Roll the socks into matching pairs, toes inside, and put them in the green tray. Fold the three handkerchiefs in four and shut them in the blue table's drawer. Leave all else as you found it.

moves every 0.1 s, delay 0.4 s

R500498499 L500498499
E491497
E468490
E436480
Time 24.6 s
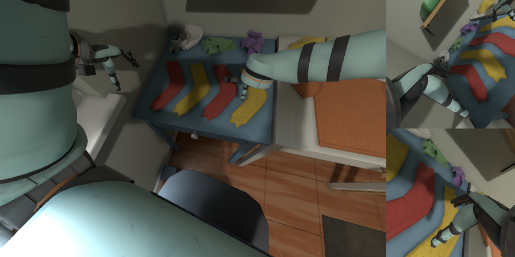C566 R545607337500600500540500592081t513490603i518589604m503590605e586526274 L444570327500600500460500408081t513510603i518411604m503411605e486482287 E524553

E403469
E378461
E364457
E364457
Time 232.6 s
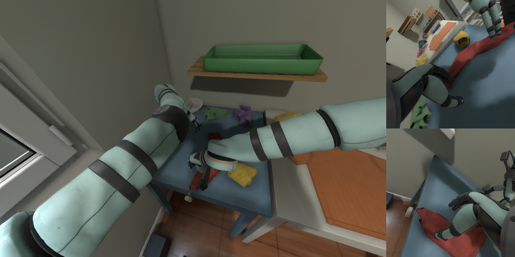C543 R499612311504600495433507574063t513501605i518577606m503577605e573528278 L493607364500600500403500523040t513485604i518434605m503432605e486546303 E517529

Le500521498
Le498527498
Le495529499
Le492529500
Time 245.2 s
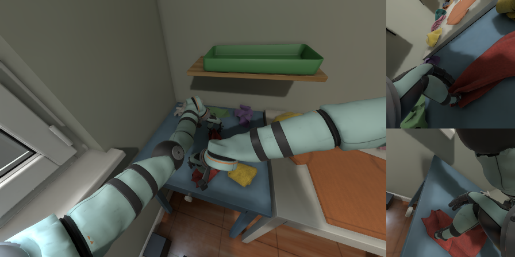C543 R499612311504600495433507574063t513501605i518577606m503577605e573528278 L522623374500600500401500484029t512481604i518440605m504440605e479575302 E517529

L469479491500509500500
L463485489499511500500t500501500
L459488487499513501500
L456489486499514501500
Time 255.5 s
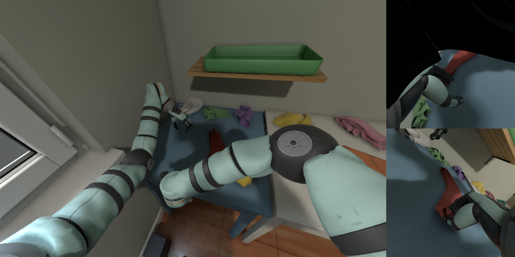C543 R501627315504598520568483571002t514536602i517550604m503550603e542544280 L482604363500600500404500529040t513487604i518435605m504434605e452586305 E517529

Rt502522488
Ri500481491
hold
Rm500492497
hold
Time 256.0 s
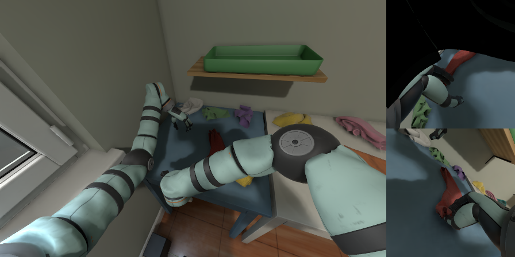C543 R501627315504598519568484571000t514537602i518550605m504549603e542544280 L482604363500600500404500529040t513487604i518435605m504434605e452586305 E517529

hold
R501494500499500501500
R501488500497500503500
R502484501496500504500t501520490i497483493m500493497
R503484501495500505500t500513494i497487495m500496498
R504485502492500507500t499508497i498491497m500498499
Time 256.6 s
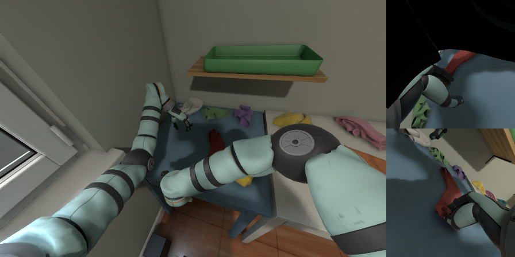C543 R501626315503598518568484571000t515537602i520549605m504548604e543543280 L482604363500600500404500529040t513487604i518435605m504434605e452586305 E517529

R505486504489500509500t500508497
R505488505488500509500e528505502
R505490504489500509500
R504493503491500507500
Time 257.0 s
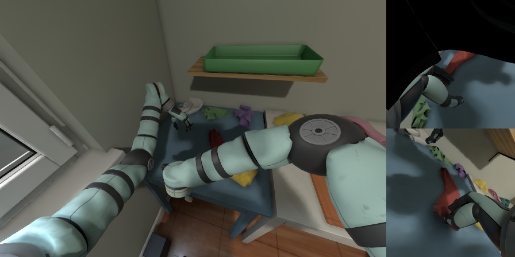C543 R502620315495599509569496572000t514536602i517550605m504548604e550540281 L482604363500600500404500529040t513487604i518435605m504434605e452586305 E517529

R503495502494500505500i499491497
R502497500497499503500
R501498499
hold
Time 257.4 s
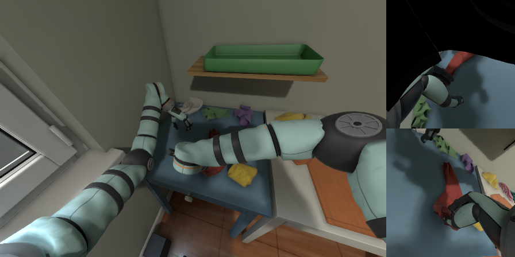C543 R503616317484599494569515571000t514536603i518549605m504548604e558540281 L481604363500600500404500529040t513487604i518435605m504434605e452586305 E517529

hold
R502498500498500501500
R504498502496500503500
R507497505493500506500
R510496507491500508500
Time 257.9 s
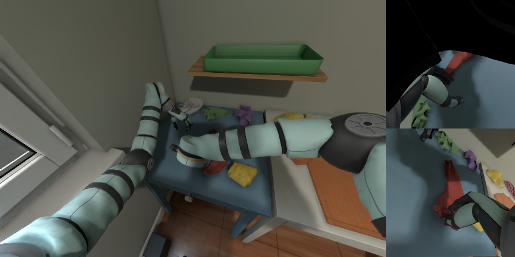C543 R503615317481598490567521571000t514535603i517549605m504548604e562541281 L481604363500600500404500529040t513487604i518435605m504434605e452586305 E517529

R512496509490500509500
R512496510488500510500
R512497511488499510500
R512498510489499510500t501511495i500490496m500497499
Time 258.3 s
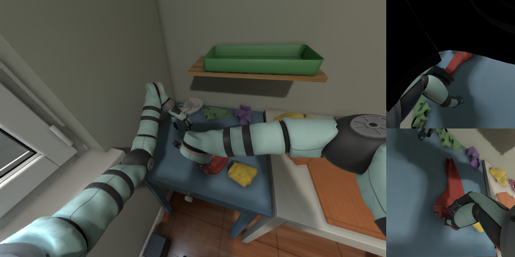C543 R505615319475595482566531569000t514535603i517549605m504548604e567543281 L481604363500600500404500529040t513487604i518435605m504434605e452586305 E517529

R512500509490499509500t501510497i500491497
R512502509491499508500m500498500
R512505510491500508500
R513509510490500508500t500511496m500497499
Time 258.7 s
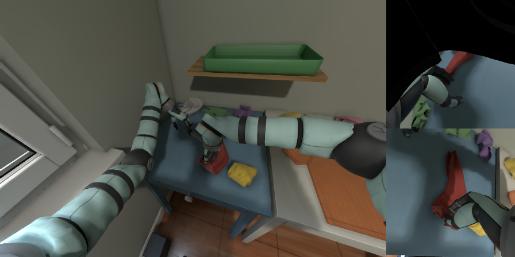C543 R509614323463587468560549563000t514535603i517549605m504548604e571546281 L481604363500600500404500529040t513487604i518435605m504434605e452586305 E517529

R513511510491499507500i499490497
R512510509493499506500
R509508506495499505500
R506505503496499503500t501512495i499490496m500497499
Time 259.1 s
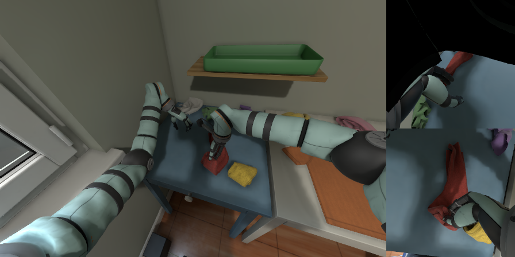C543 R514615328452574453551567553000t514535604i518548605m503547604e572553280 L481604363500600500404500529040t513487604i518435605m504434605e452586305 E517529

R503502501498500501500
hold
hold
Rm501497499
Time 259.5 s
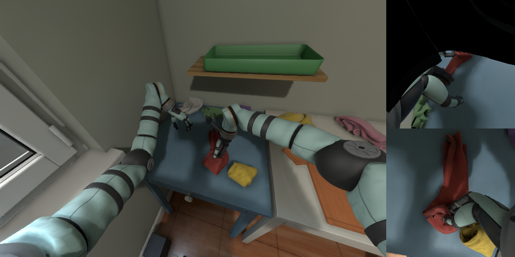C543 R519620332447564444544577546000t513535604i518548605m503547604e567557280 L481604363500600500404500529040t513487604i518435605m504434605e452586305 E517529

hold
hold
R500498497
hold
R501498497
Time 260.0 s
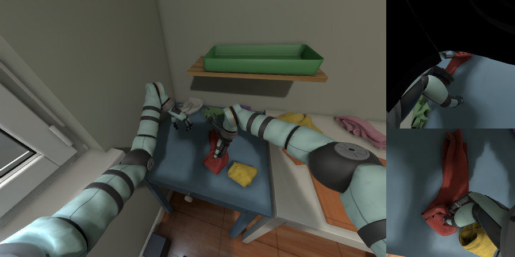C543 R519620332446563444544578545000t514535604i518547605m504546604e567558281 L481604363500600500404500529040t513487604i518435605m504434605e452586305 E517529

hold
hold
hold
hold
hold
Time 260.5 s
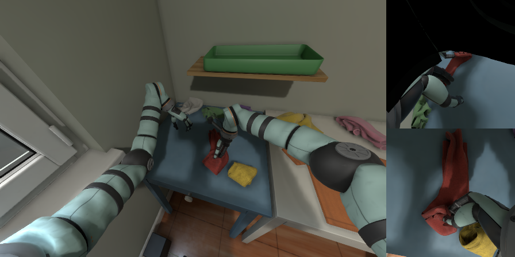C543 R519620332446563444544578545000t514535604i518547605m504547604e568558280 L481604363500600500404500529040t513487604i518435605m504434605e452586305 E517529

Rt500509496i500492497
R501498498t500501499i500498499m500501500
R501498499t499496501i500502500m500503501
R502497499t499495501
R502497499t499491501i499506500m499507501
R502497499t500495500i500502500m499502500
R502496500t500493500i500506500m500506500
R503496501t500499500i500501500m500501500
R507495505501500499500t500495500i500505500m500505500
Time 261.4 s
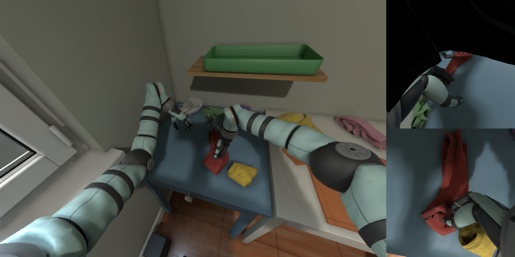C543 R519620332446563444544578545006t513531604i518549605m504549605e567557280 L481604363500600500404500529040t513487604i518435605m504434605e452586305 E517529

R511492509502500498500t500499500i500502500m500502500
R510491507504500497500t500495500i500506500m500506500
R507491503505500496500t500499500i500501500m500501500
R504489500506500495500t500493500i500506500m500506500
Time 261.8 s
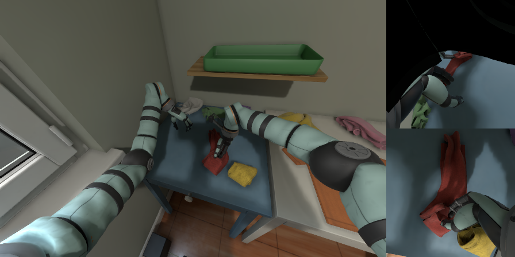C543 R520619334446563444544578545017t513525605i518554605m503554605e566557281 L481604363500600500404500529040t513487604i518435605m504434605e452586305 E517529

R500488497507500494500t500498500i500501500m500501500
R499488496508500492500t500493500i500506500m500506500
R498487496508500492500t500499500i500501500m500501500
R498488496508500492500t500494500i500506500m500506500
